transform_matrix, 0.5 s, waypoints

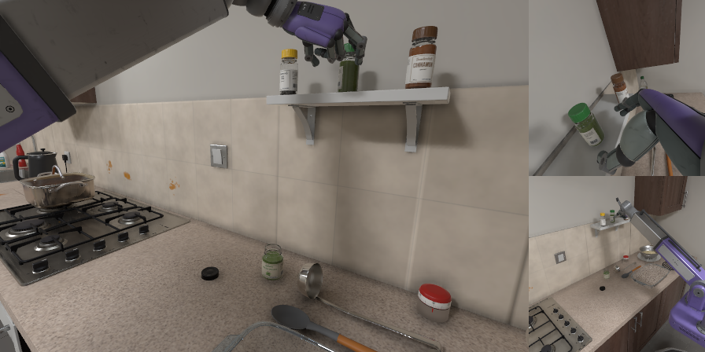R 832 -94 554, 81 4 -59, 4 -100 0, 75, tips 15 3 122, 24 92 122, 6 92 123, -9 31 76, -18 31 67. Camera 287 -304 436, 80 56 -22, 58 -82 1
matrix: 0.587 0.042 0.809 0.832 0.022 -0.999 0.036 -0.094 0.809 -0.003 -0.587 0.554; gripper: 0.075; thumb: 0.015 0.003 0.122; index: 0.024 0.092 0.122; middle: 0.006 0.092 0.123; ring: -0.009 0.031 0.076; little: -0.018 0.031 0.067

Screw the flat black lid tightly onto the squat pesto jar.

matrix: 0.694 0.373 0.616 0.784 0.282 -0.928 0.244 -0.024 0.662 0.005 -0.749 0.451; gripper: 0.077; thumb: 0.015 0.002 0.122; index: 0.024 0.093 0.122; middle: 0.006 0.093 0.123; ring: -0.009 0.031 0.078; little: -0.017 0.032 0.070
